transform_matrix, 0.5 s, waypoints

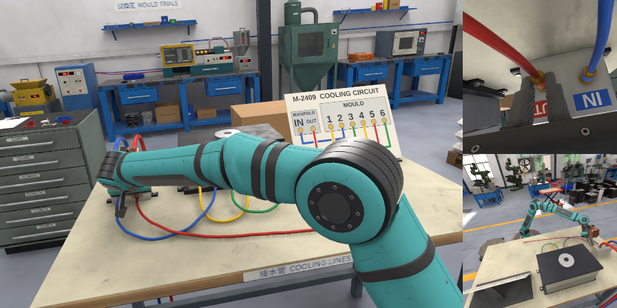R 899 533 904, 74 -7 -67, 10 100 0, 14. Camera -12 447 1344, 91 -22 -36, -27 -96 -7
matrix: -0.666 0.096 0.740 0.899 0.064 0.995 -0.071 0.533 -0.743 0.000 -0.669 0.904; gripper: 0.014

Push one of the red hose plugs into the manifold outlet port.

matrix: -0.665 0.094 0.740 0.914 0.064 0.996 -0.070 0.531 -0.744 0.001 -0.668 0.904; gripper: 0.000
